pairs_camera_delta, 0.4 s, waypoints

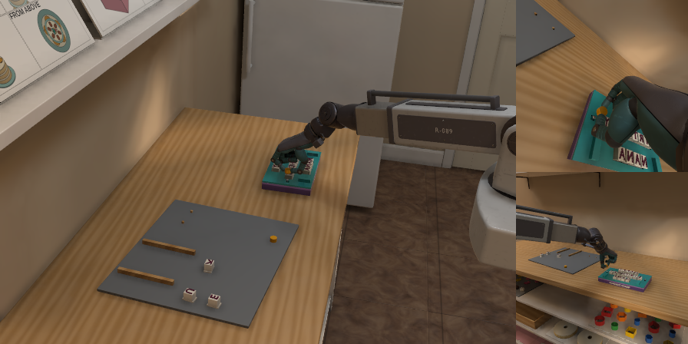R 86 3 1958, -7 88 46, -93 -23 29, 0, tips 17 33 104, 18 61 104, 7 33 73, -8 29 66, -17 31 59. Base. Camera 1753, 5 -89 -46

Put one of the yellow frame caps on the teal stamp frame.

position x=-1 y=+9 z=+6 rotation rx=+0.3 ry=-0.2 rz=-0.3 thumb thumb_x=+0 thumb_y=+2 thumb_z=-2 index index_x=+0 index_y=-5 index_z=-2 middle middle_x=+0 middle_y=+0 middle_z=+1 ring ring_x=+0 ring_y=+0 ring_z=-2 little little_x=+1 little_y=-1 little_z=+2 | base forward=+0 left=-1 turn_left=+0.0
